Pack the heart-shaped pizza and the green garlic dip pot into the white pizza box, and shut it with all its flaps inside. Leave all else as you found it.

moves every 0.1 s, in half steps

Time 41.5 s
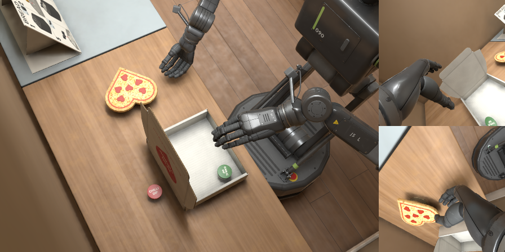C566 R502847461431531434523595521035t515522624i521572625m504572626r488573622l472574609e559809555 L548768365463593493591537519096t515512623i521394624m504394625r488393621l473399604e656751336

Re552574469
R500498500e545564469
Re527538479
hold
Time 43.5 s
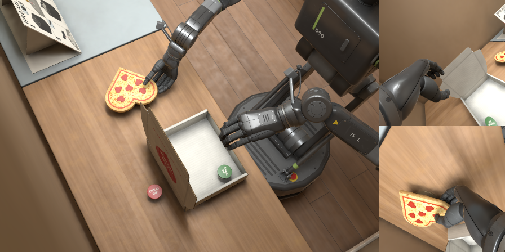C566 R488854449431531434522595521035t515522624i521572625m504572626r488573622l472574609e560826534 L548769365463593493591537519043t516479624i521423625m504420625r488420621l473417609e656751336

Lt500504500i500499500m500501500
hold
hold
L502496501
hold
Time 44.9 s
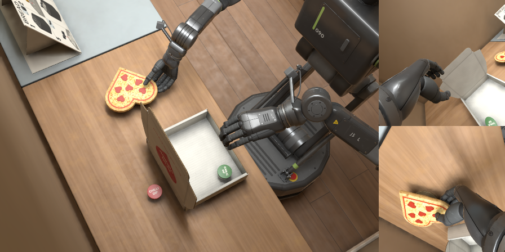C566 R488854449431531434522595521021t515527624i521565625m504563625r488564622l472565609e560826534 L548768365463593493591537519050t515486624i521420625m504420625r488420621l473417609e656751336

Rt500504500i500496500m500496500r500495500l500495500
Rt500504500i500496500m500501500r499500500l500495500
Rt500504500i500496500r500501500l500495500
Rt500504500i500496500l500495500
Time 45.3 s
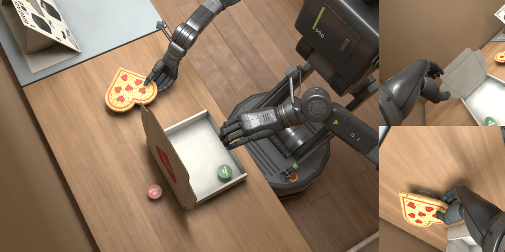C566 R488854449431531434522595521015t515532624i521561625m504563625r487563622l472559609e560826534 L548768365463593493591537519050t515486624i521420625m504420625r488420621l473417609e656751336

Rt500504500i500501500l501495500
Rt500502499i500498499m500499500r500499499l501501500
Rt500506498i499495498m500498499r500498499
Rt501510497i499492498m500497499
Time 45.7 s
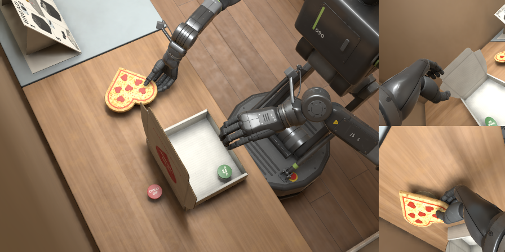C566 R488854449431531434522595521013t515533624i521561625m504563625r488563621l472558609e560826534 L548768365463593493591537519050t515486624i521420625m504420625r488420621l473417609e656751336

Rt500506498i500494498m500498499r500499500l500500499
Rl500499500
hold
Rt500506499m500499500l500501500
Rr500499500l501500500
Ri499494499
Rt500506498m500498500
Rt500507498i499493498r500498499
Ri500492498m500497500l500499500
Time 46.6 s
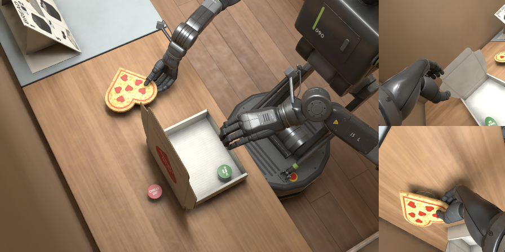C566 R488854449431531434522595521010t515535624i521560626m504561625r488562622l473558609e560826534 L548768365463593493591537519050t515486624i521420625m504420625r488420621l473417609e656751336

R503496499t501508498m500497499
R510496504r500499500
R519496507t501509497
R524498510l500499500
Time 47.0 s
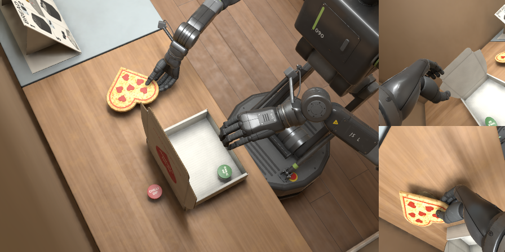C566 R490853449431531434522595521010t515535624i521559626m504560625r488562622l472557609e561826535 L548768365463593493591537519050t515486624i521420625m504420625r488420621l473417609e656751336

R527498510t500510497
R524496510r500499500
R522496509i499493497
R516498505l501499500
